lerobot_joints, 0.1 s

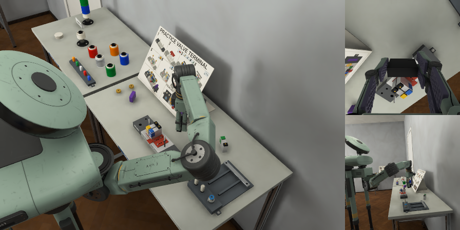R joints 41 114 -78 111 -63 92 113, 630 147 140, 1 0 -100, -65 -76 0, 53. Torso joints 583. Base. Camera 152 -645 1115, 33 62 -71, 88 -47 1
{"j1.pos": 40.8, "j2.pos": 114.3, "j3.pos": -77.7, "j4.pos": 110.8, "j5.pos": -63.3, "j6.pos": 92.1, "j7.pos": 113.3, "grip.pos": 44, "t1.pos": 583.1, "forward.pos": 0.0, "left.pos": 0.0, "turn_left.pos": 0.0}

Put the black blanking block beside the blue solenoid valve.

{"j1.pos": 39.4, "j2.pos": 113.1, "j3.pos": -74.7, "j4.pos": 116.9, "j5.pos": -62.4, "j6.pos": 92.3, "j7.pos": 146.5, "grip.pos": 35, "t1.pos": 584.4, "forward.pos": -0.1, "left.pos": 0.1, "turn_left.pos": 0.0}
